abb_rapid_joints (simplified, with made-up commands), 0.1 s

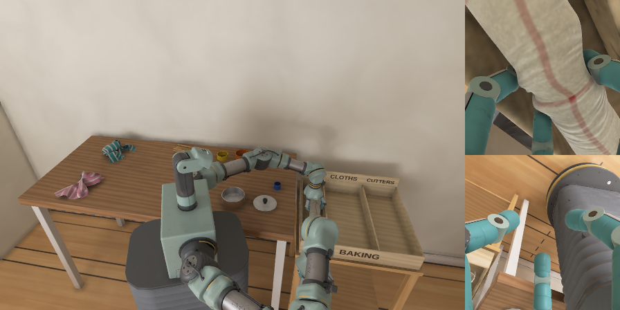R joints 125 60 -96 120 -108 128 38, 365 -291 1041, -1 0 -100, -94 35 1, 49, tips 0 -32 146, 28 16 147, -28 16 146. L joints 90 26 -110 50 -103 89 -30, 647 279 775, 0 0 -100, 90 -44 0, 26, tips 0 43 146, 8 -7 146, -8 -4 146. Torso joints 267. Base. Camera 59 -778 1880, 14 82 -55, 98 -18 -2
T_ROB_R: MoveAbsJ [124.7,59.9,-95.7,120.4,-107.6,127.6,37.9], v10, fine, tool0;
T_ROB_R: g_MoveTo 49.1;
T_ROB_R: Set_thumb [0.0,-32.4,146.4];
T_ROB_R: Set_index [28.4,16.3,146.7];
T_ROB_R: Set_middle [-28.3,16.1,146.1];
T_ROB_L: MoveAbsJ [89.9,26.3,-109.8,49.8,-103.1,88.6,-30.1], v10, fine, tool0;
T_ROB_L: g_MoveTo 25.9;
T_ROB_L: Set_thumb [0.0,43.4,145.7];
T_ROB_L: Set_index [8.1,-6.6,146.0];
T_ROB_L: Set_middle [-7.9,-4.4,146.0];
Set_torso [266.7];
Set_base [0.0,0.0,0.0];

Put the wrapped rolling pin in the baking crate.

T_ROB_R: MoveAbsJ [124.7,59.9,-95.7,120.5,-107.6,127.6,38.0], v10, fine, tool0;
T_ROB_R: Set_thumb [0.0,-32.3,146.4];
T_ROB_R: Set_index [28.5,16.2,146.6];
T_ROB_R: Set_middle [-28.3,16.2,146.1];
T_ROB_L: MoveAbsJ [89.6,26.4,-109.7,49.9,-103.1,88.2,-29.9], v20, fine, tool0;
T_ROB_L: g_MoveTo 27.3;
T_ROB_L: Set_thumb [0.0,19.5,139.0];
T_ROB_L: Set_index [-18.7,10.3,124.4];
T_ROB_L: Set_middle [20.1,11.0,123.6];
Set_base [-0.1,0.1,0.0];
